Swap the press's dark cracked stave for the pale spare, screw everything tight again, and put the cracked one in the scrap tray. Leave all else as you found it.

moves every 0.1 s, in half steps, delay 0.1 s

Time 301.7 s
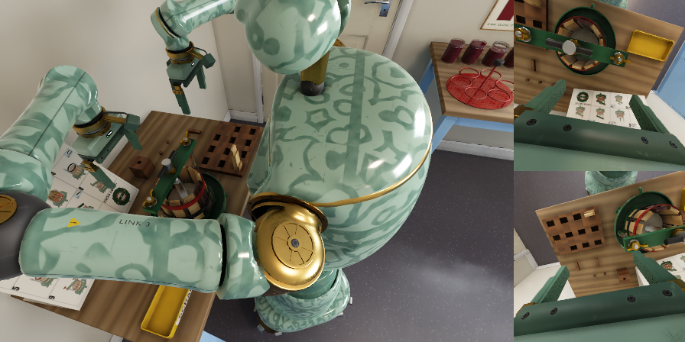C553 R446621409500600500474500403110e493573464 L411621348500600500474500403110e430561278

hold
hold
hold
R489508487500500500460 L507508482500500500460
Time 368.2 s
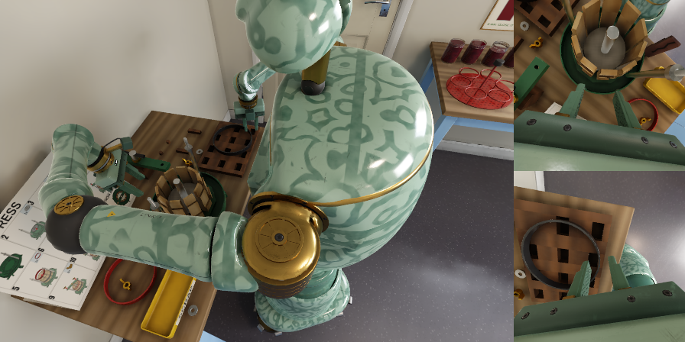C553 R481688444500600500599500511031e543608474 L403657357533594507519500402050e425591295

hold
R500500498
hold
hold
R500516502
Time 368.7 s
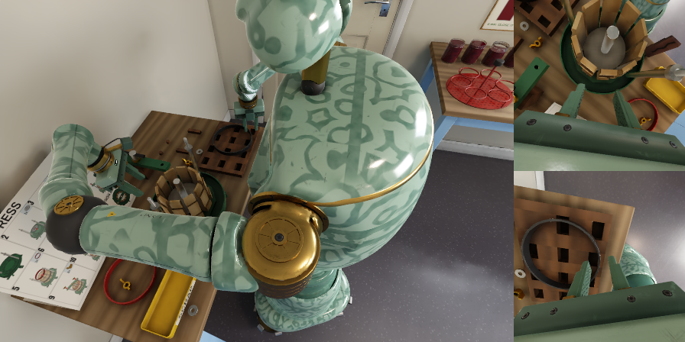C553 R481688444500600500599500511031e543609474 L403657357533594507519500402050e425591295

R500536504
R500550504
R500554504
R500540502500500500500
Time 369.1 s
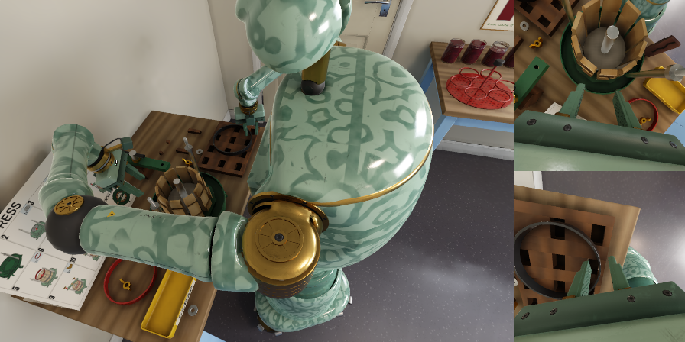C553 R481698445500600500599500511031e542615473 L403657357533594507519500402050e425591295

R500520500500500500469
R500506500
R500502498
hold
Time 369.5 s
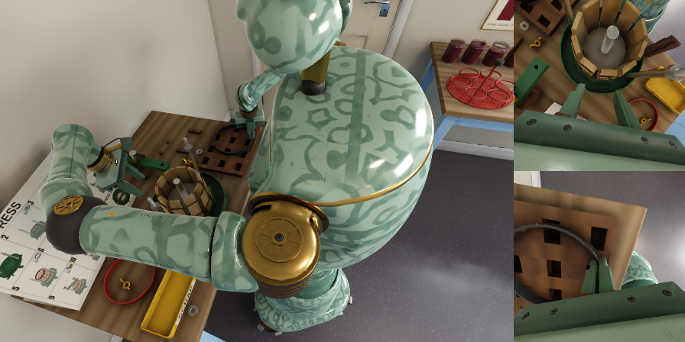C553 R481701445500600500599500511003e542617472 L403657357533594507519500402050e425591295

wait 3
R500482500
R500462498
R498456494
R497454488
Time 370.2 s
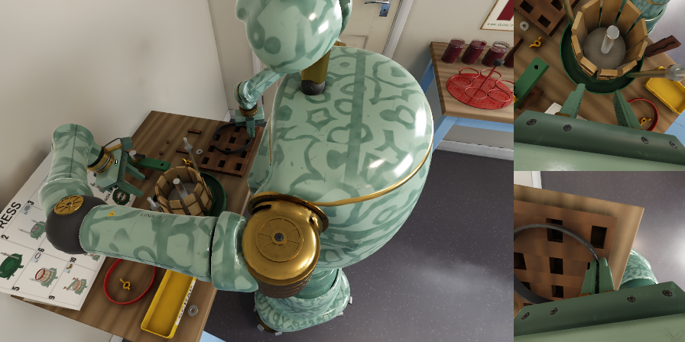C553 R481696444500600500599500511003e542613473 L403657357533594507519500402050e425591295

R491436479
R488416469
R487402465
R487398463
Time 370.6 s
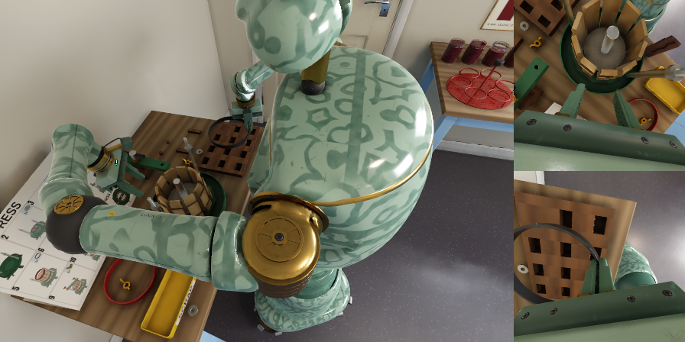C553 R479681439500600500599500511003e540609475 L403657357533594507519500402050e425591295

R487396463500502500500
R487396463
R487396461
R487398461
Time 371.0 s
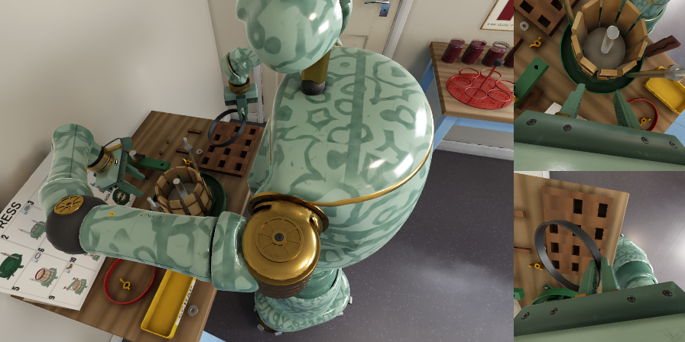C553 R476658432500600500599500510009e532607475 L403657357533594507519500402050e425591295

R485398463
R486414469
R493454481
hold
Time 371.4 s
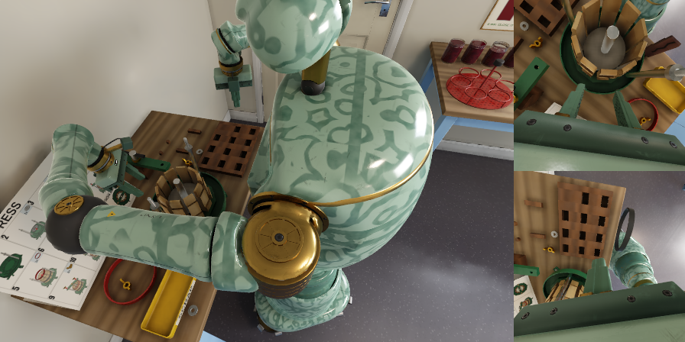C553 R473638424499600501599500511000e521602475 L403657357533594507519500402050e425591295

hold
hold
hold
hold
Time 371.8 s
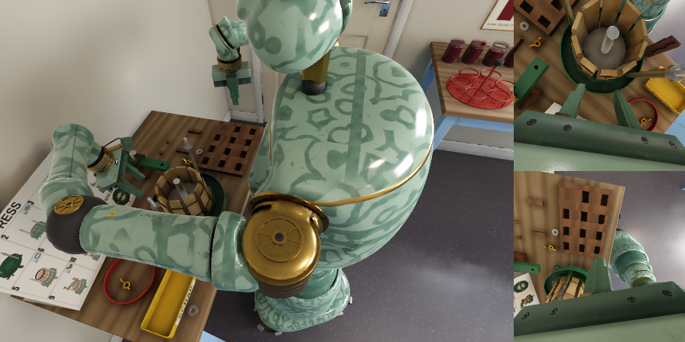C553 R473638424500600500599500511000e521602475 L403657357533594507519500402050e425591295

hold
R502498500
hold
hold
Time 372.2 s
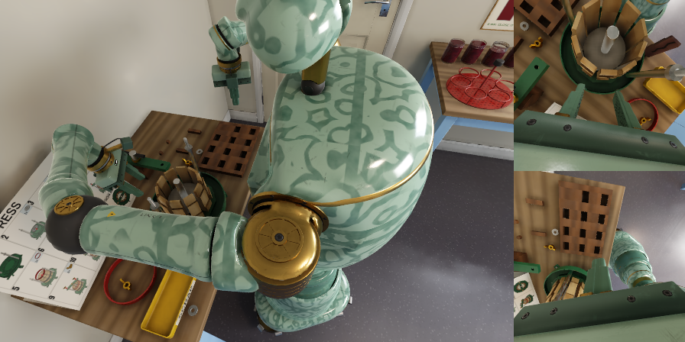C553 R473638424500600500599500511000e521602475 L403657357533594507519500402050e425591295

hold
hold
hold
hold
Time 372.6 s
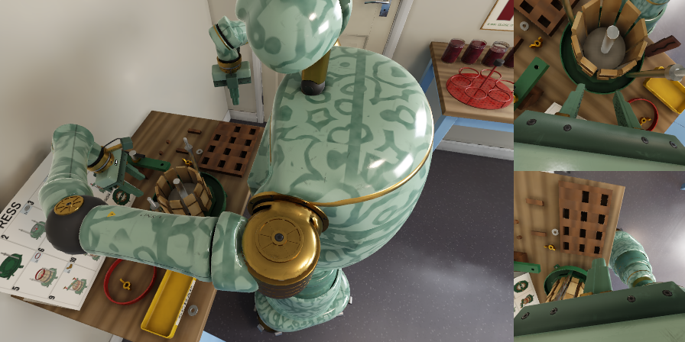C553 R473638424500600500599500511000e521602475 L403657357533594507519500402050e425591295

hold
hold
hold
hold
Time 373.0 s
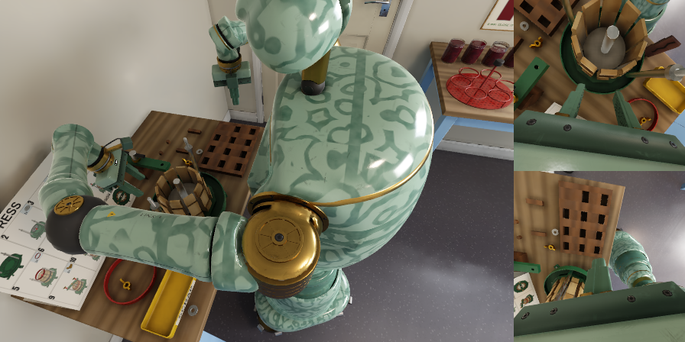C553 R473638424500600500599500511000e521602475 L403657357533594507519500402050e425591295

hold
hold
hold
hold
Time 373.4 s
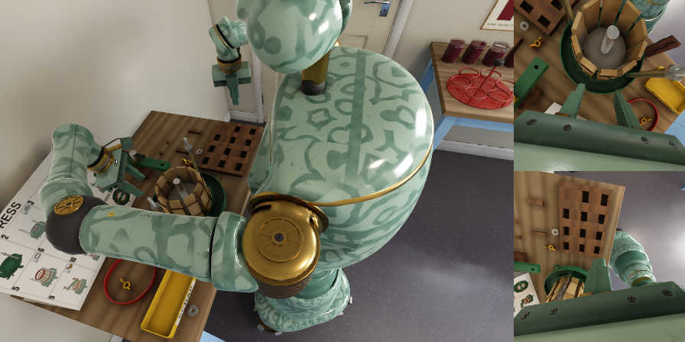C553 R473638424500600500599500511000e521602475 L403657357533594507519500402050e425591295

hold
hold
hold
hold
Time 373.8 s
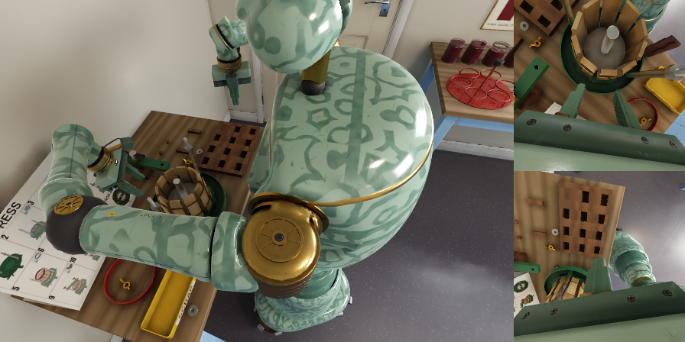C553 R473638424500600500599500511000e521602475 L403657357533594507519500402050e425591295

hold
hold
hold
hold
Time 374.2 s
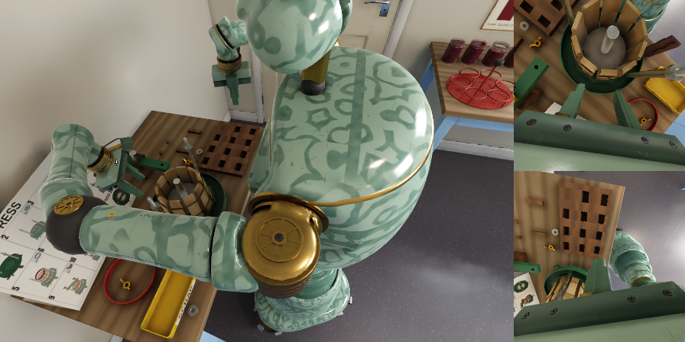C553 R473638424500600500599500511000e521602475 L403657357533594507519500402050e425591295

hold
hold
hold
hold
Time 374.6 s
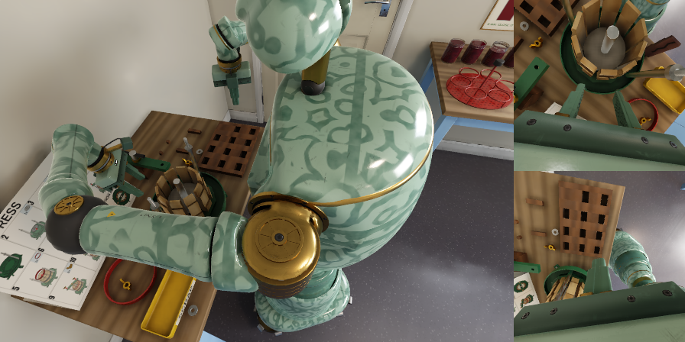C553 R473638424500600500599500511000e521602475 L403657357533594507519500402050e425591295

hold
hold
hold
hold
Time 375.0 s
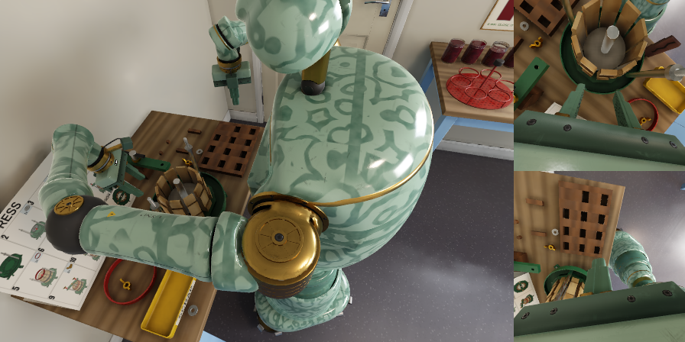C553 R473638424500600500599500511000e521602475 L403657357533594507519500402050e425591295

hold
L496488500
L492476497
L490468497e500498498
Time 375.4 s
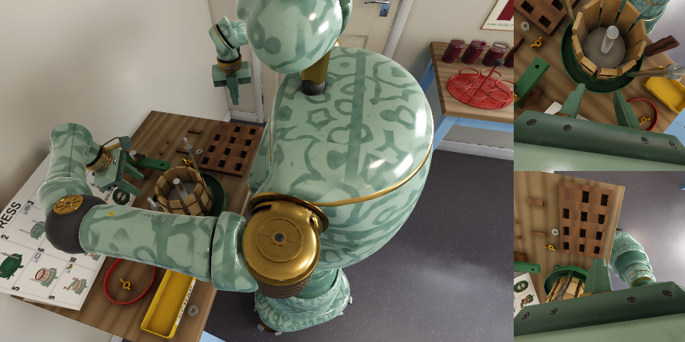C553 R473638424500600500599500511000e521602475 L402654357533594507519500402050e425589295

L492464495500502500480
L503468490500510502500
R500500496500500500530 L517468485500522504500
R493504481500502500500 L536456473500542506500
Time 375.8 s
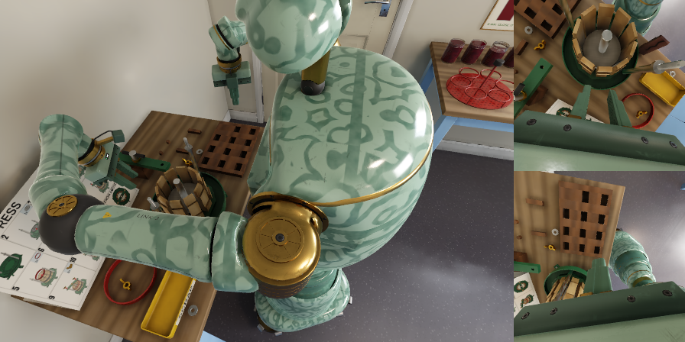C553 R473638424500600500599500511012e521602475 L403647355532595504511501401030e425587293

R485508463500506500500 L549444461499556508500
R473514436500512500500 L559446454501566510500
R462522413500514500500 L570456449503570510500
R457526399500516502500 L576474443503572510500
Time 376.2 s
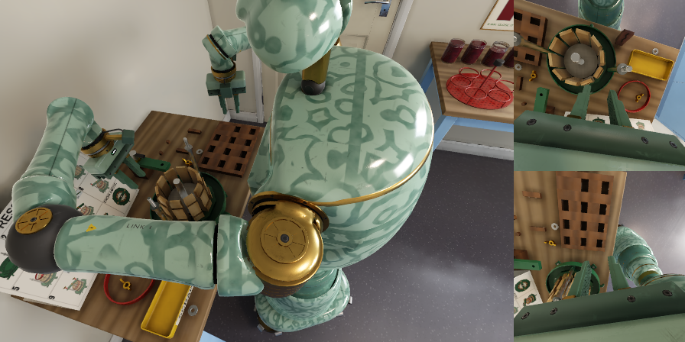C553 R467641411501600500600499503030e505606470 L415636346523597492465501406030e425579282

R454528390500518502500e385526429 L580488442505572510500
R454528386500518500500e390526418 L582502444507572509500
R454528386498518500500e404524413 L580514448508572507500
R454528388498518502500e416522408 L569534455508572505500
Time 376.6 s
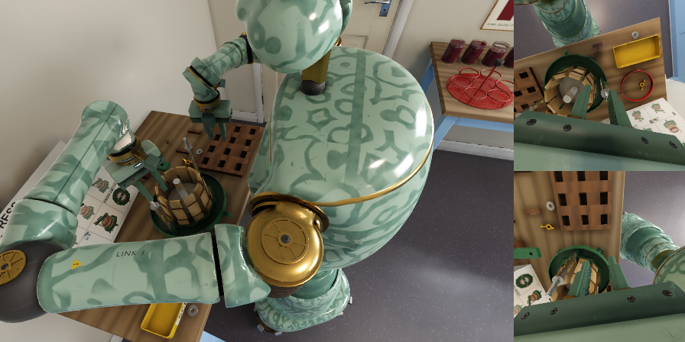C553 R457648387501600501599499490030e481610453 L432636334509599488421500438030e426580269

R452526390498518502500e429522405 L559556462510572505500
R454526392498518502500e441522403 L548576471512572503500
R459524401498516502500e455520408 L540588477512570501500
R469518424498512502500e471516430 L538588481512568501500
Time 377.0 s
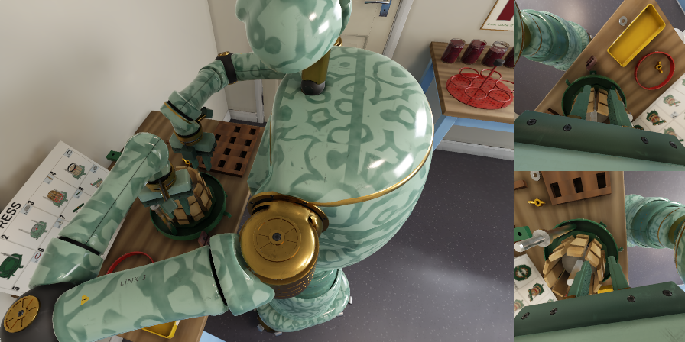C553 R447654364501600501597500477030e467614432 L443652328501600494401500488030e428598260

R480512450498508502500e483512455 L535580483510562501500
R492506477498504500500e494508477 L527562488508546501500
L517540493506530498500
R500500500 L510518497502516498500
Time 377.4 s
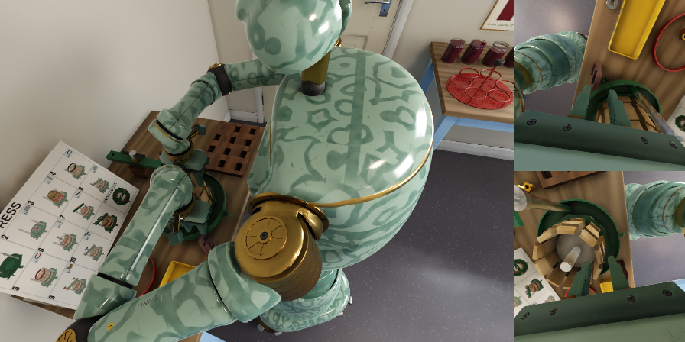C553 R445655357501600501596500473030e465616426 L448666325500600500403500524030e433613254

R500500500
hold
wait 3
R502500502
hold
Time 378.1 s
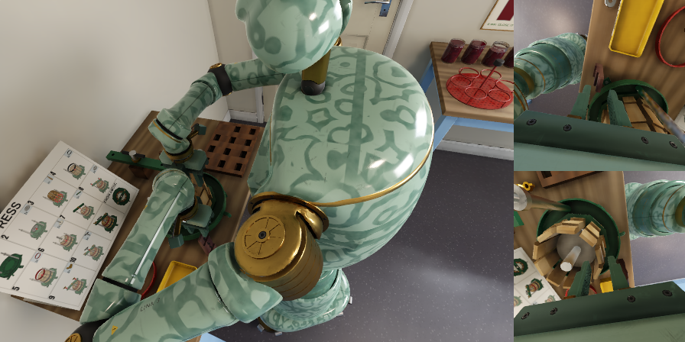C553 R445655357500600500596500473030e465616426 L449667324500600500403501526030e434614254

hold
hold
R500514500 L500516498502500502500
R502532500 L500532498
R502544500 L502544498
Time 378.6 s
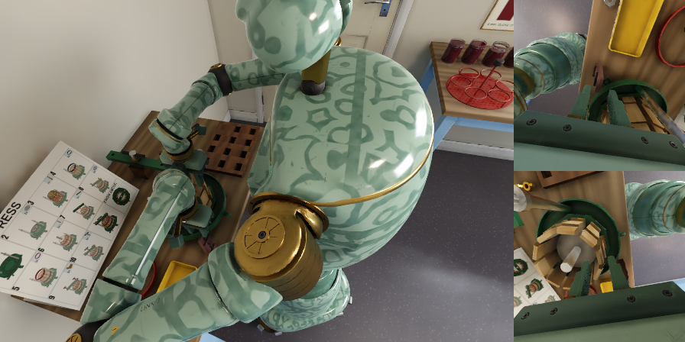C553 R445658358501600500596499473030e466619426 L449669324500600500403500526030e435617253

R500546500 L502546500500498500500e518538495
R500534500 L502532500
R502516500500500500470 L500516500500500500470
R502506500 L500506500
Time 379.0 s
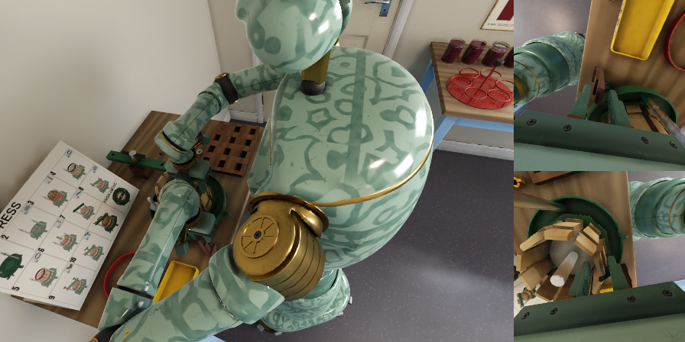C553 R445666357501600500596499473029e469624425 L449677324500600500403500525029e438622253

hold
R500502500 L502502500
hold
hold
R500492500 L500496500
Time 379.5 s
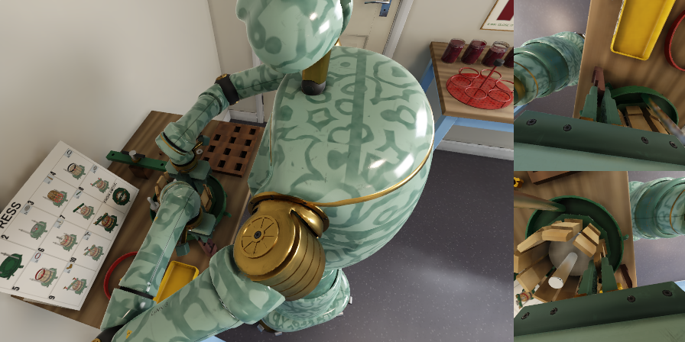C553 R445666357501600500596499473009e469624425 L449678324500600500403500525009e438622253

R500482500 L500488500
R502470500e492484501 L500472500
R504466500e492480503 L502460500
R510468497 L504450498
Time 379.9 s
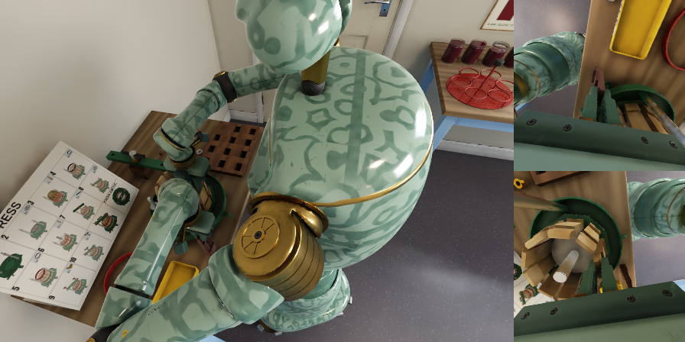C553 R445661358501600500596499473009e467621425 L449673324500600500403500525009e436619253

R520470495 L504444498
R544470495500498500500 L504440498
R562470503500496500500 L506440500
R570478527500490500500 L506452500
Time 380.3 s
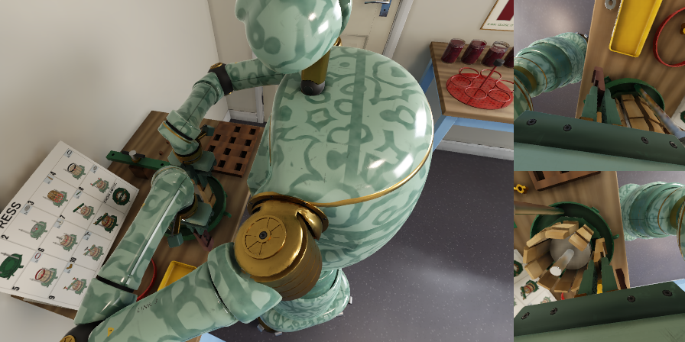C553 R453655357500600500597500475009e465614428 L450660324500600500403500525009e432609254

R568490553500486498500e526498556 L504468500
R563498573500484498500e541510571 L502484500
R552502578500482500500e551508576
R540502563502486500500e544504561
